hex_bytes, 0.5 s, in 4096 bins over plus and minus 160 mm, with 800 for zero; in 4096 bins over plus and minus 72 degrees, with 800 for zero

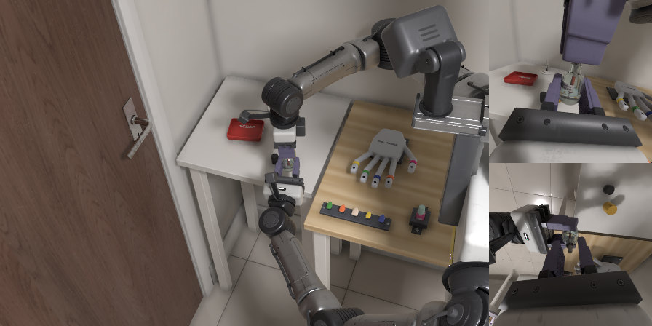R -20 1178 1069, 0 100 0, 7 0 100, 26. L -18 1238 1070, 21 -21 96, 98 0 -22, 31. Base. Camera 2131, -8 75 66, 99 11 0

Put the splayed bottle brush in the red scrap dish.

7FC7F981C7F3805800FFF800800800800800800FF5800800800
